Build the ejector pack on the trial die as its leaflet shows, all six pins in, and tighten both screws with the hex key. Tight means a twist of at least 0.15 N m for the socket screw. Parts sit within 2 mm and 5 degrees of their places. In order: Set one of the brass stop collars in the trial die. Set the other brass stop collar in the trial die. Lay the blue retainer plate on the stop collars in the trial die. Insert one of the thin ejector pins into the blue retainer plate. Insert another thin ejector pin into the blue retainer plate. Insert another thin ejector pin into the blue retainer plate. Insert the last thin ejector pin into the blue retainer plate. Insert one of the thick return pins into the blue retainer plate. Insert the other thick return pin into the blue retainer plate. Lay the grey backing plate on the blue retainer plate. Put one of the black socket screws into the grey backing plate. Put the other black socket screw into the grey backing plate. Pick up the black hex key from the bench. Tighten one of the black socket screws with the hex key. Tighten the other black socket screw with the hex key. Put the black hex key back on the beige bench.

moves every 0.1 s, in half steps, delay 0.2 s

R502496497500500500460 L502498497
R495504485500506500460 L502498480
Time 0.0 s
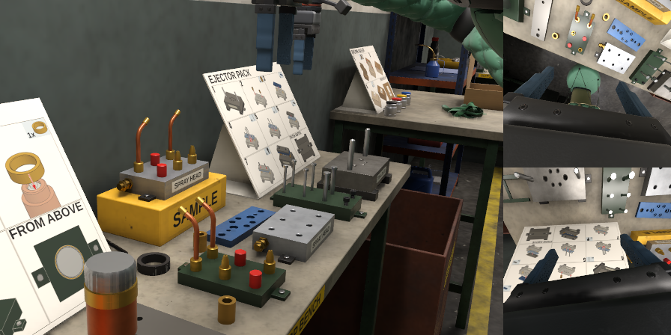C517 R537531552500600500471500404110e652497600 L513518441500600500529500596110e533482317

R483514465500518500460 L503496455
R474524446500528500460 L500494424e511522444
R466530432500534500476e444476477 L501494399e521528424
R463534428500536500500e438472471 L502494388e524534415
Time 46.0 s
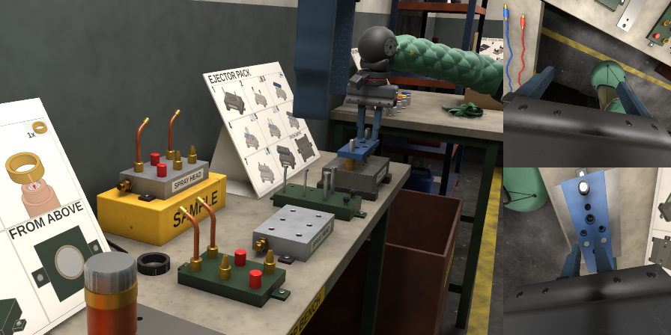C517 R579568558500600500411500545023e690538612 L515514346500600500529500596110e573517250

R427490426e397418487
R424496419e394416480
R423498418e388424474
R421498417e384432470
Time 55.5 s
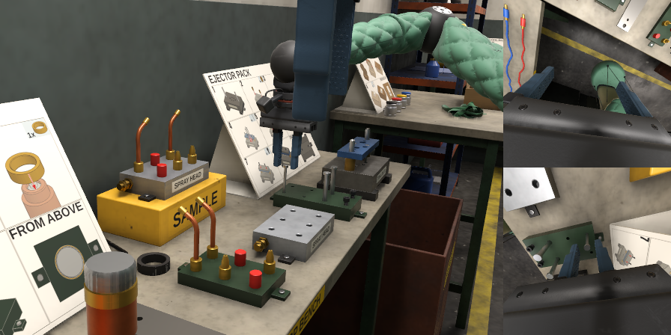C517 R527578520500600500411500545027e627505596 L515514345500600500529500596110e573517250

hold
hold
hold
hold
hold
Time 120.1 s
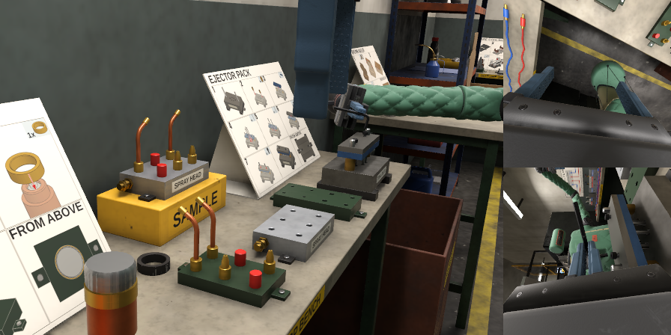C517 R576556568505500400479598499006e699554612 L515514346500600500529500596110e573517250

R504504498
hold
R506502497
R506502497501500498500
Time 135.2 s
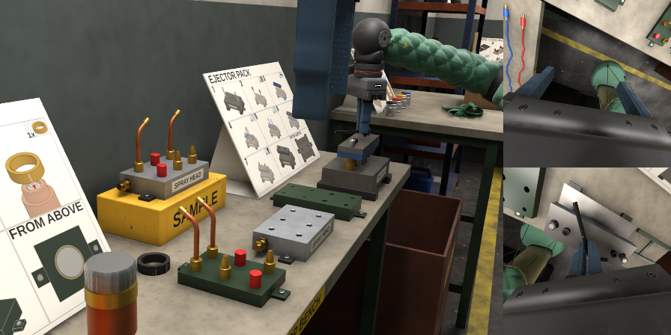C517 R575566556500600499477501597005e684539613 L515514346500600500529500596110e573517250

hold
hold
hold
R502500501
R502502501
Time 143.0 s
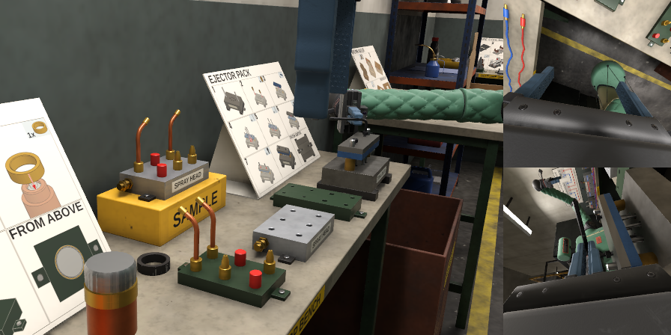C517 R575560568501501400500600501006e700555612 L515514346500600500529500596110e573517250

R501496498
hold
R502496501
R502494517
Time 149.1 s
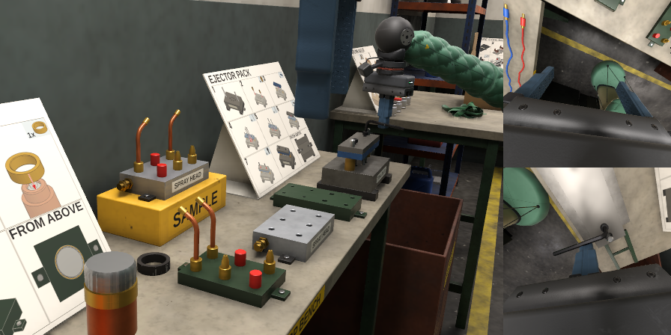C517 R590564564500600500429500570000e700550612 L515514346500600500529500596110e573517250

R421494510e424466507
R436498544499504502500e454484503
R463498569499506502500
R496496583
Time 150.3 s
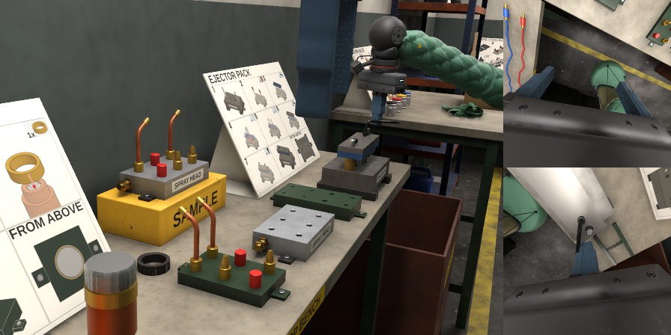C517 R590564573499600500437499578000e702551611 L516514346500600500529500596110e573517250

R444496437500504500500
R424498468500506500500e411456511
R422498503e424462507
R431496539499504502500
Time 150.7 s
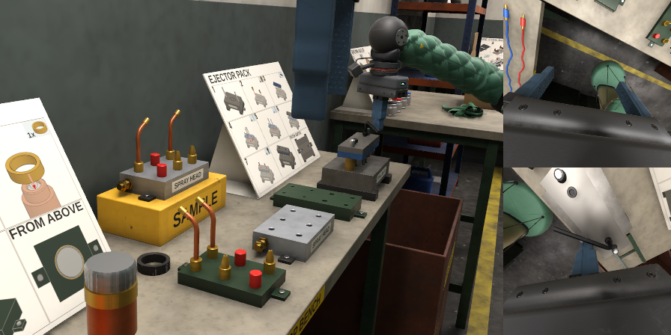C517 R583564559500600500439500580000e693547613 L515514346500600500529500596110e573517250

R458496566499506502500
R489498584
R526498580502504501500
R558498564502506501500
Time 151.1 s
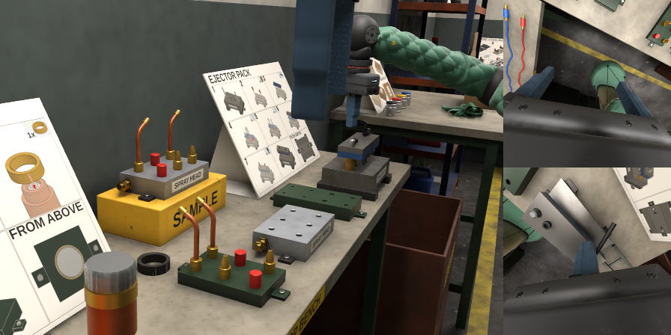C517 R570564568500600500443500582000e683542614 L515514346500600500529500596110e573517250

R578496533
R586498499500504500500
R573498461500506500500
R552498431500506500500
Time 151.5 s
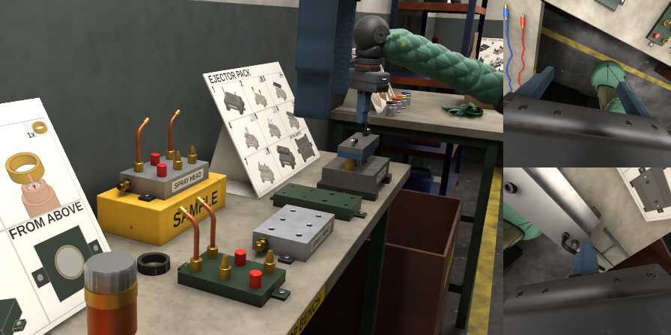C517 R582564579500600500445500584000e695548613 L515514346500600500529500596110e573517250

R516498417500504500500
R481496417500504500500
R450496434499504497500
R427498462498506499500e411454511
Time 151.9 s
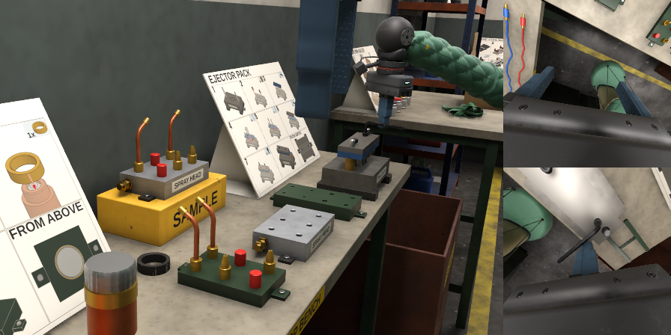C517 R590564565499600500448499586000e701550611 L515514346500600500529500596110e573517250

R420498498
R429496535499504502500
R454498564500506500500
R483496581
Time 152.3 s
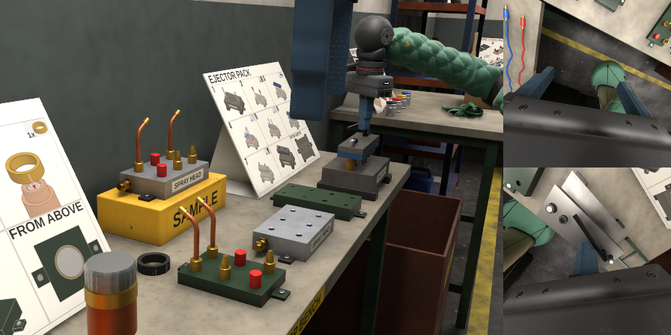C517 R575564560500600500451500587000e686542613 L515515346500600500529500596110e573517250

R520496581501504503500
R553498568501506503500
R574498536502506501500
R584498502
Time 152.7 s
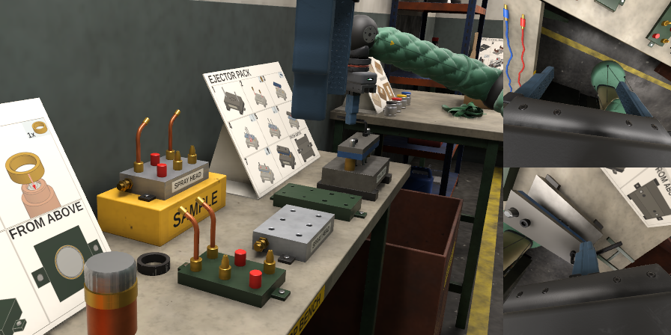C517 R573564576500600499455500589000e687544613 L515514346500600500529500596110e573517250

R575496467500504500500
R555498437501506498500
R522498418501506498500
R486498416
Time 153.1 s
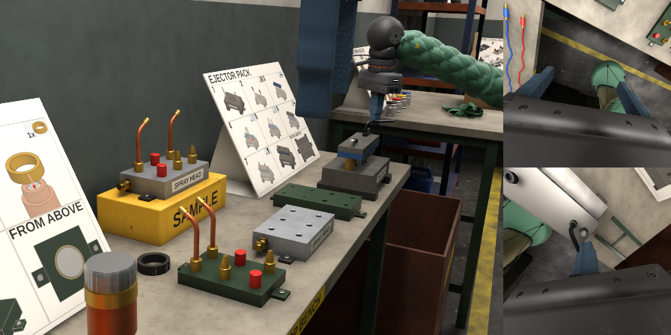C517 R589564574499600500458500591000e701551611 L515514346500600500529500596110e573517250

R459498430498504499500
R443496455498506499500e424464512
R442496480e433466508
R450496499499504502500e451472504
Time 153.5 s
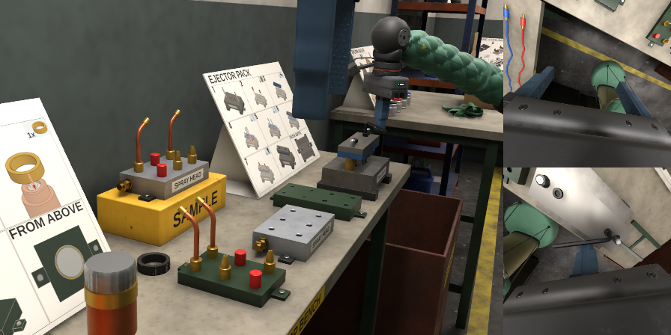C517 R585564559500600500461500592000e694547613 L515514346500600500529500596110e573517250

R460498509499504502500e460482502
R472496516
R478498518
R483498518
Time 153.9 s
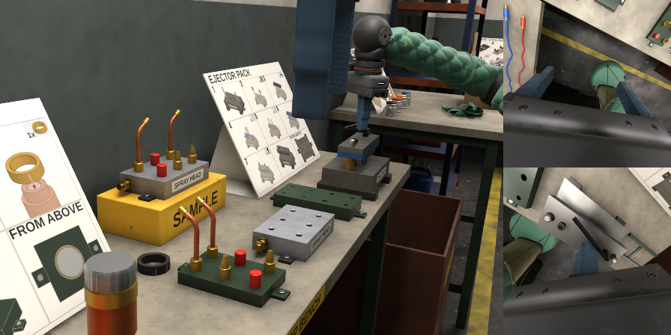C517 R575564559500600500464500593000e684542613 L515514346500600500529500596110e573517250

R489498515
R494496510
R499496506
hold
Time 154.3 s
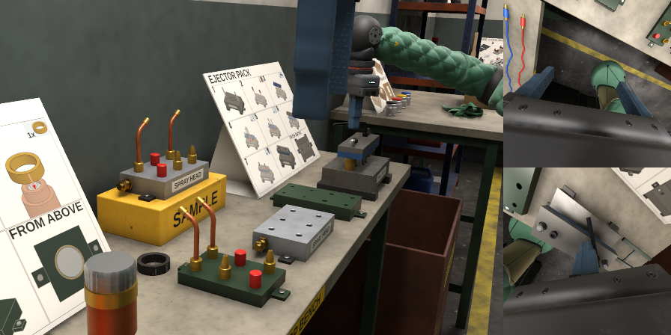C517 R571564562500600499464500593000e682541614 L515514346500600500529500596110e573517250

hold
hold
R499496506
R497496510
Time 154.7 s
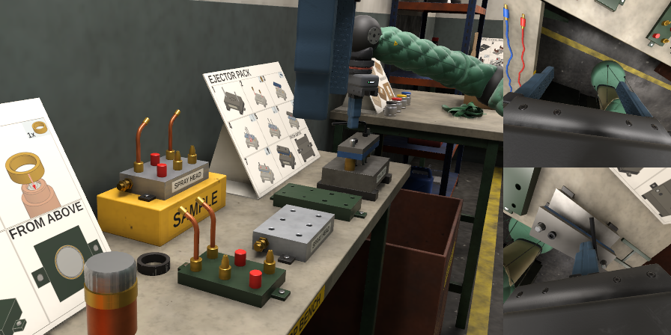C517 R571564563500600499464500593000e682541614 L515514346500600500529500596110e573517250

R498496508
hold
R498496503502500501500
hold
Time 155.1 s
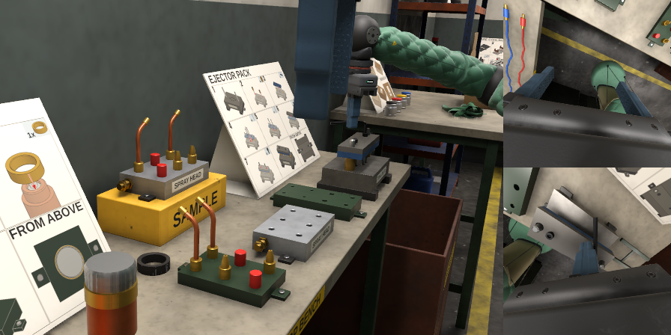C517 R570564564500600499464501593000e682541614 L515514346500600500529500596110e573517250

hold
R504494493
R508488486
R507466488
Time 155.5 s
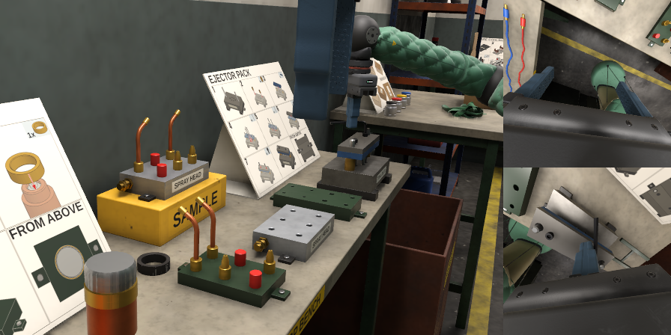C517 R570564564500600500464500593000e682541614 L515514346500600500529500596110e573517250

R507448495
R514444504500506500500
R524454514500514500522
R534480524500520500500
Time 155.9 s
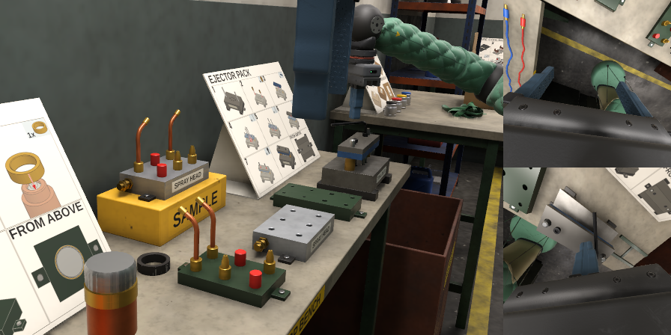C517 R572557562500600500465500594000e681540614 L515514346500600500529500596110e573517250

R539506529500522500500
R529536521500516500500
R514552508500508500500
R504552500
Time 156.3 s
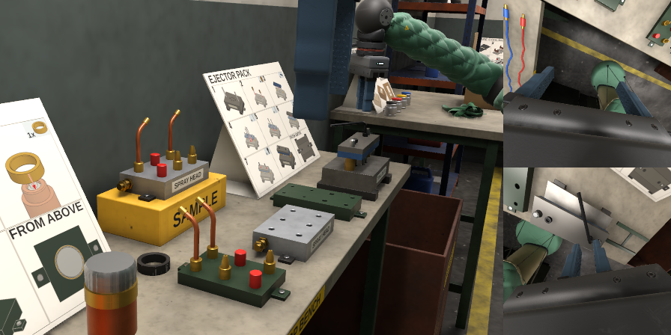C517 R578555567499600500478500598022e687542613 L515514346500600500529500596110e573517250

R503538499
R503520499
hold
hold
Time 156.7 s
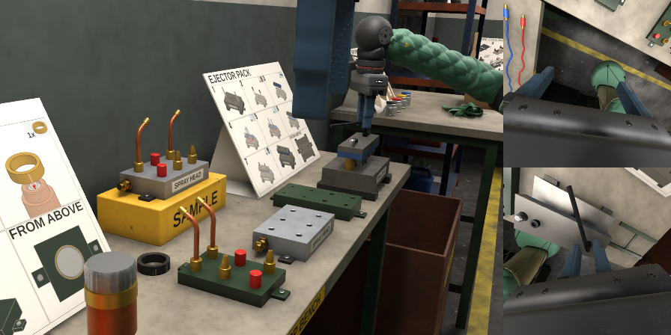C517 R579565568500600500480500598022e691546613 L515514346500600500529500596110e573517250

R501496498500500500478
hold
hold
hold
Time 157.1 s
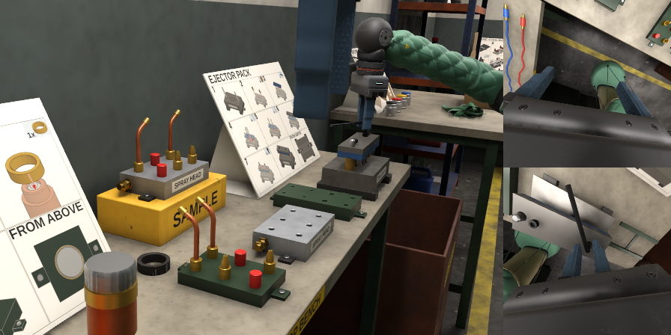C517 R579565568500600500480500598009e691546613 L515514346500600500529500596110e573517250

hold
R502494501
R502492501
R501488498
R503482495
R502468492502496501500
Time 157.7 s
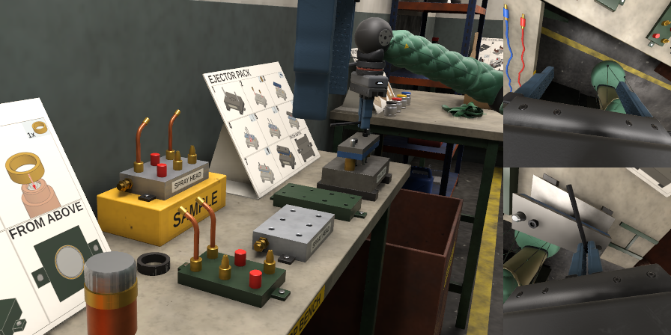C517 R579565568500600499480500598005e691546613 L515514346500600500529500596110e573517250

R499460490499492502500
R495468485495482504500e488482500
R491480479494472506500e488484500
R489492475495468509500
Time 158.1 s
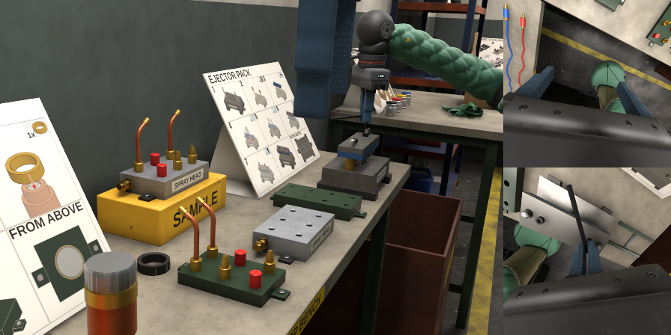C517 R579560567499600500478500597005e690545613 L515514346500600500529500596110e573517250

R488500472495466509500
R488502472493466508500
R490502473493464508500
R490502473495466509500
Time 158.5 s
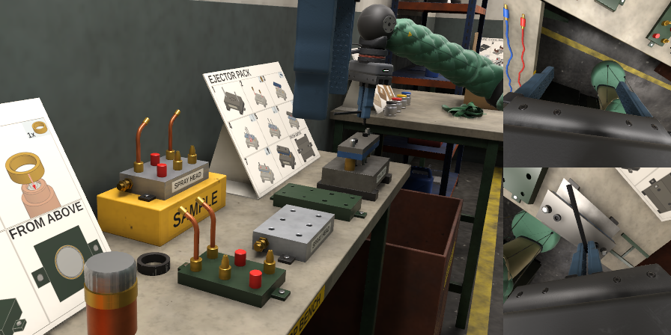C517 R576558562495600495457502590005e689543613 L515514346500600500529500596110e573517250

R491502472494466510500
R491502472493464508500
R490502473493464508500
R490502473493466508500
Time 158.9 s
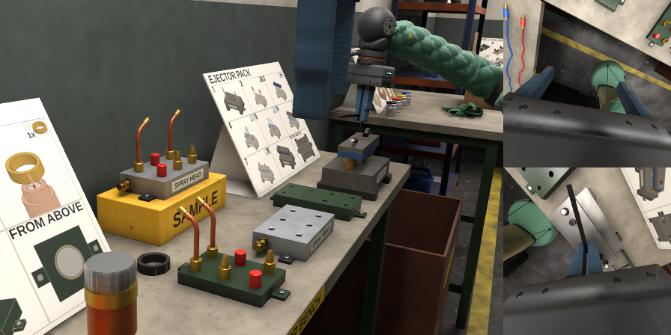C517 R574559557491599489435502576005e688543613 L515514346500600500529500596110e573517250

R490502473493466508500
R491502476495470509500
R492500477495474509500
R498498487497484505500
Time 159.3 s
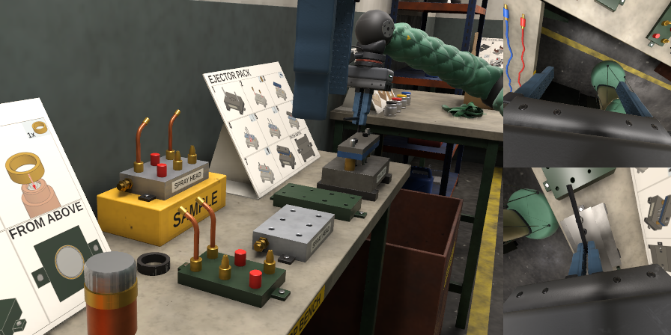C517 R571560551490598482418502557005e686543614 L515514346500600500529500596110e573517250

R500498496
hold
hold
hold
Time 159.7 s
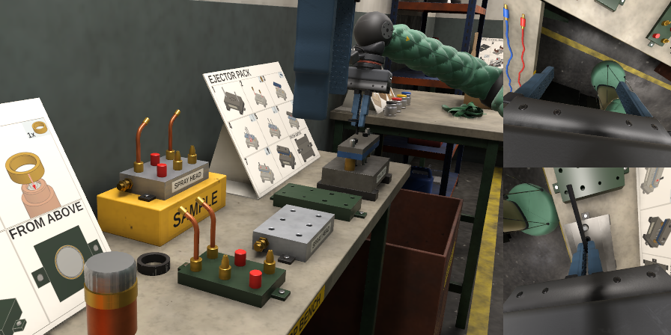C517 R570560548488597478411499545005e685543614 L515514346500600500529500596110e573517250

R497504489
R492510482
R494508487
R499504495
R503500502
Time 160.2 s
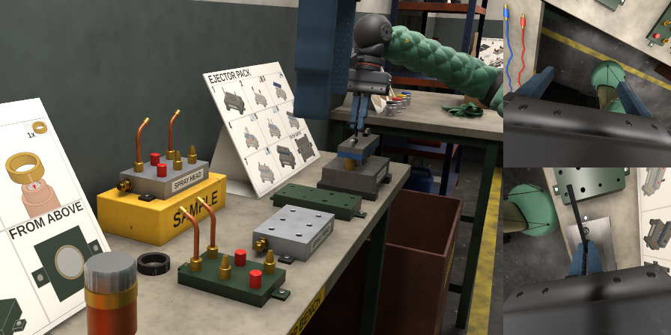C517 R569562546489597478411500546005e683543614 L515514346500600500529500596110e573517250

R505500503500500500500
R503500502505500496500
R500500500511500493500e474480501
R499500497519500490500
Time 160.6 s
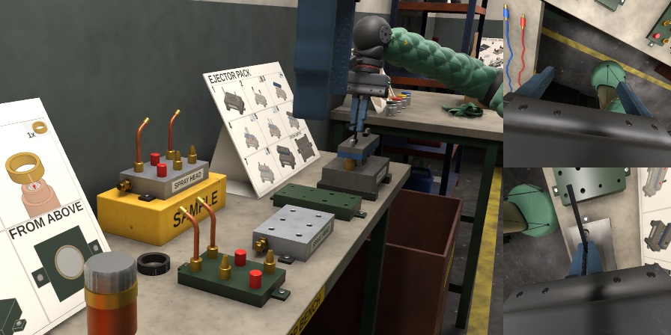C517 R569562546489597478411500546005e683543614 L515514346500600500529500596110e573517250

R500500496525500489500
R500500496518500492500
R501498498
hold
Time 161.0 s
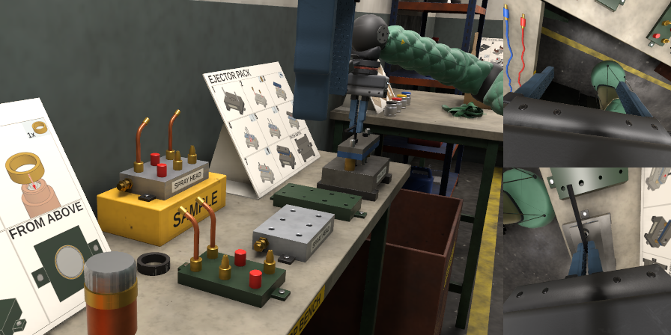C517 R569563546495599491411500546005e676539614 L515514346500600500529500596110e573517250

hold
R503498499
R501500498500500500515
hold
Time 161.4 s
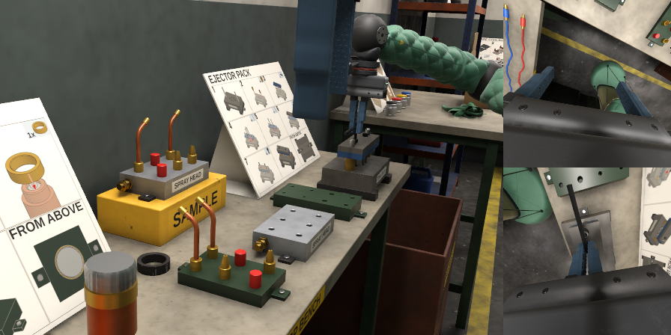C517 R569563546496600493411500546005e675538614 L515514346500600500529500596110e573517250

R503500499
hold
R502494501
R502476501
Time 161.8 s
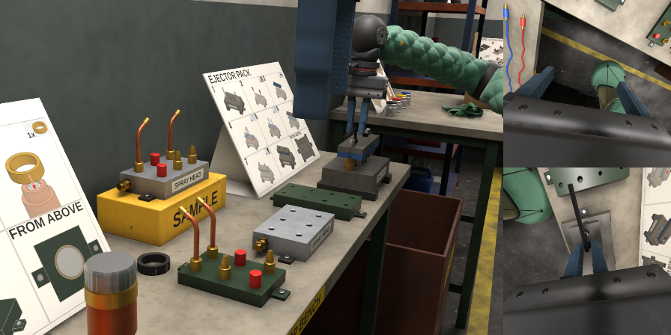C517 R569564545497600494411500546020e675538614 L515514346500600500529500596110e573517250

R501456498
R503444490503500499500
R506444482504500498480
R509464464506502497500
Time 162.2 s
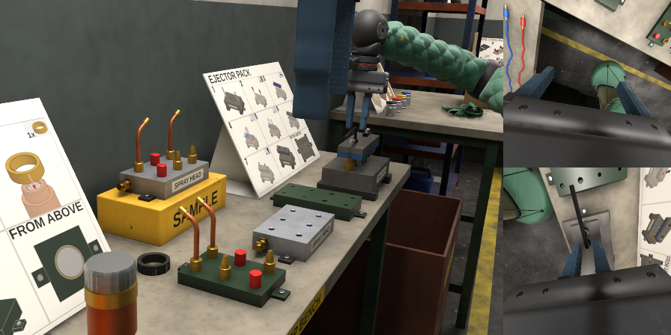C517 R569559546496600493411500546020e674537613 L515514346500600500529500596110e573517250

R513496450507504495500
R512530456507504495500e469486498
R508550474e484502500
R505552491e493512500
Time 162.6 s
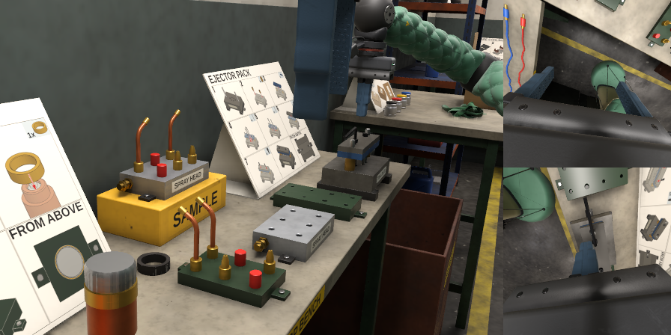C517 R570553539499600498412500547000e668532613 L515514346500600500529500596110e573517250

R504540500500500500500e497512501
R503520502
R503506499
hold
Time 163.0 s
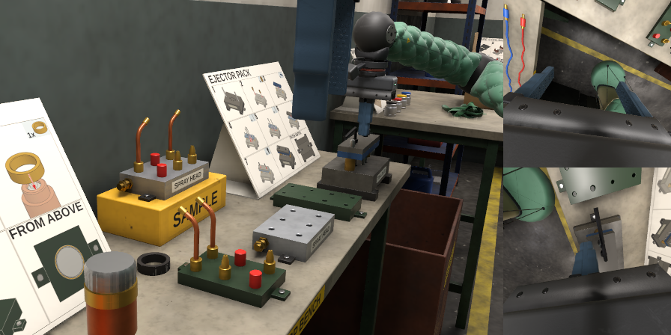C517 R571563535500600500412500548000e667533613 L515514346500600500529500596110e573517250

hold
R490498501500510500500
R477498503500520500500
R466498506500526500500
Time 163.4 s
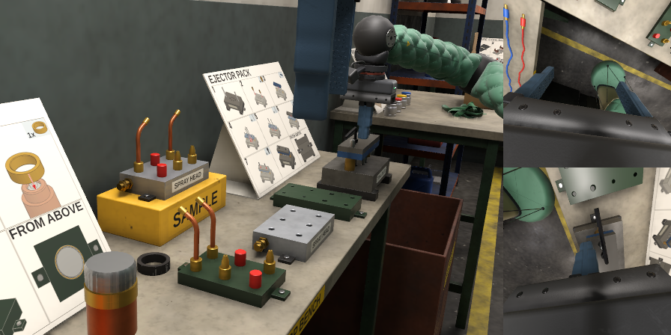C517 R571564535500600500412500548000e667534613 L515514346500600500529500596110e573517250

R461496515500526500500
R460496530500524500500
R463498548499524502500
R482498568501524503500
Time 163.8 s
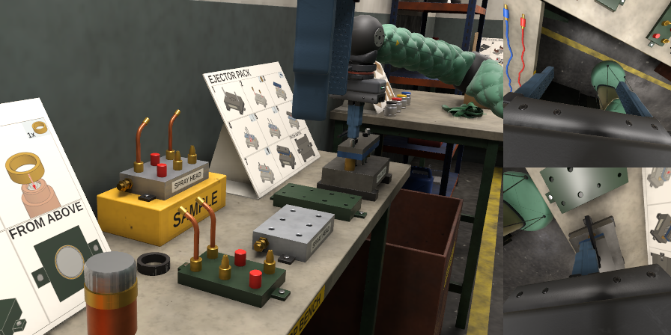C517 R564564537500600500421500562000e662532612 L515514346500600500529500596110e573517250

R506498582502526501500e539514504
R540498574500526500500e558522504
R565498556500526500500e576528505
R581498519502524501500
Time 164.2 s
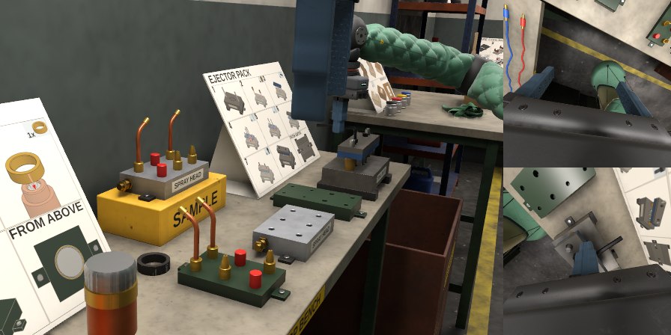C517 R560564550500600500434500575000e666534613 L515515346500600500529500596110e573517250

R584496486502524501500
R566496450500524500500
R539498425500524500500
R502498416501524498500
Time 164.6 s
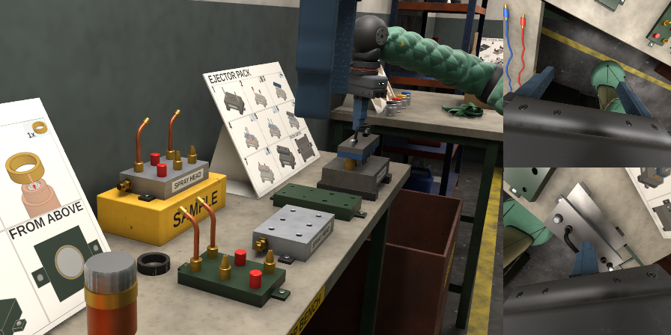C517 R575564556499600500449500586000e682541614 L515514346500600500529500596110e573517250

R470498420499526497500e419458500
R440498444498524499500e410454496
R423496474500524500500e413458494
R421498512500526500500
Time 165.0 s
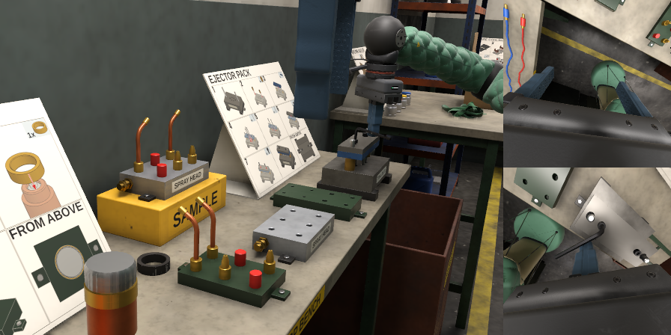C517 R577564540500600500465500594000e675536613 L515514346500600500529500596110e573517250

R435498545499526502500
R465498572499524502500
R495496585499524502500
R534498577499524502500
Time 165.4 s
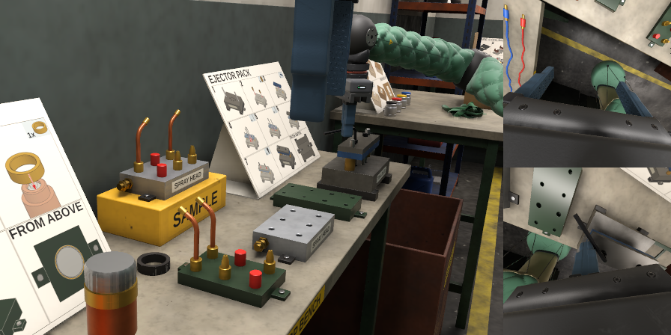C517 R561564540501600500483500599000e663531612 L515515346500600500529500596110e573517250

R563498562502526501500
R582498526502526501500
R582498490500524500500
R568498454500524500500e532506497
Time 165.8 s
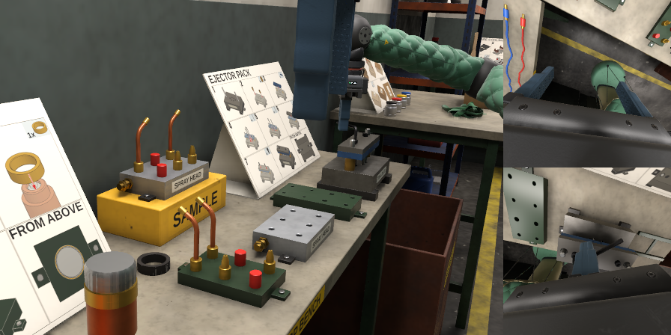C517 R565564556500600500502500600000e675537613 L515514346500600500529500596110e573517250

R543496430501524498500e500484500
R509496417501524498500e456468500
R475498419500524500500
R443498439498524499500
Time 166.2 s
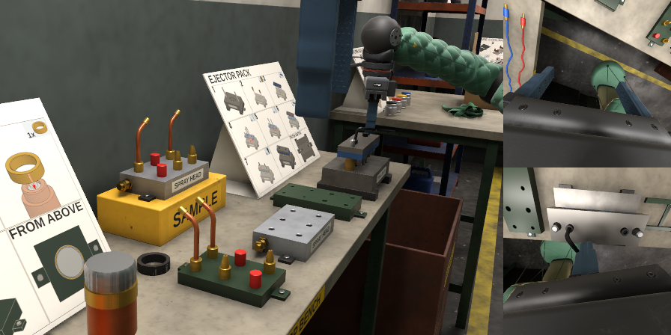C517 R579564549499600500520500598000e683539613 L515514346500600500529500596110e573517250

R426498469498526499500
R423498509500526500500
R432496542499524502500
R461498568499524502500e497504501
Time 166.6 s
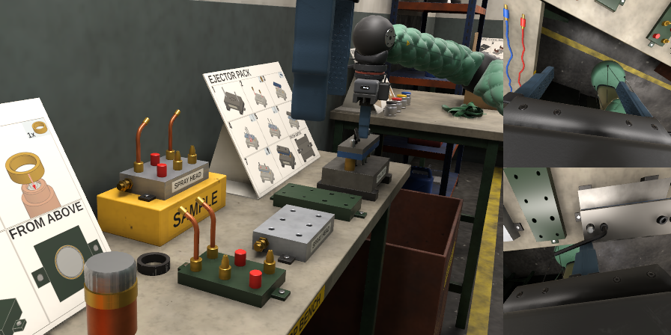C517 R569564536500600500538500593000e667532613 L515515346500600500529500596110e573517250

R491498583499524502500e529510503
R529496582502524501500
R558498564502524501500
R577498531500524500500
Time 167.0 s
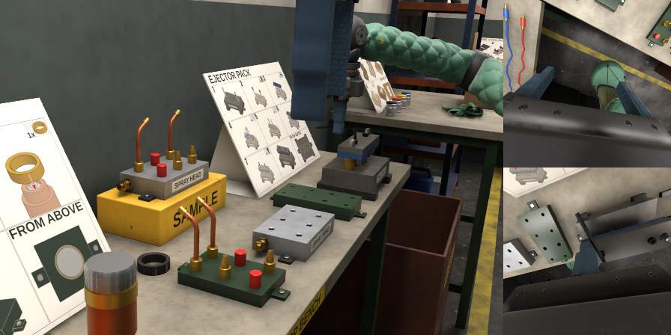C517 R559564549500600500554500584000e666532613 L515515346500600500529500596110e573517250

R584498498500526500500
R572498459500526500500
R551498432500524500500
R516498417501524498500e465472501
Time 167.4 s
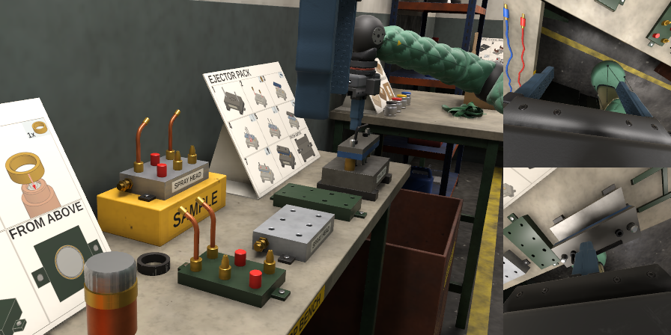C517 R573564556500600500568501573000e682539613 L515514346500600500529500596110e573517250

R479498416501524498500
R446496437500524500500
R428498465498524499500
R423498502498526499500
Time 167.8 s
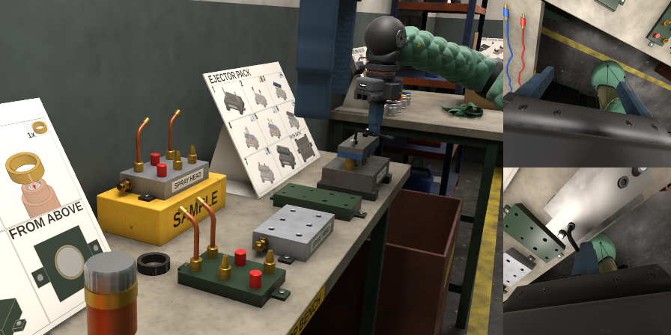C517 R577564541500600501581500559000e677535613 L515514346500600500529500596110e573517250

R429498535499526502500e453480494
R453498565499524502500
R484496583499524502500
R522496582500526500500
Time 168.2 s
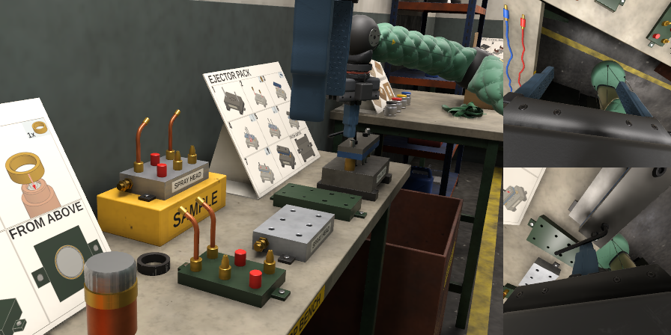C517 R562564539500600500590500543000e663529612 L515515346500600500529500596110e573517250

R554498566502524501500
R577498535502524501500
R584498502502524501500
R576498465500526500500
